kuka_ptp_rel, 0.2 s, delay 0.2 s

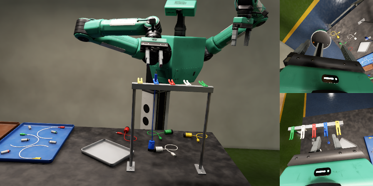R joints 53 116 -35 135 72 -75 68, 409 -557 410, 57 -44 -69, -60 -80 2, 40. L joints 127 8 -93 83 -54 97 -104, 498 -64 500, 0 0 -100, 0 -100 0, 110. Torso joints 704. Camera 1114 -1240 532, -73 64 -24, 65 76 5

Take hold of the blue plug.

R: PTP_REL {A1 -0.05, A2 -0.07, A3 -0.10, A4 0.24, A5 -0.69, A6 -0.06, A7 0.65}
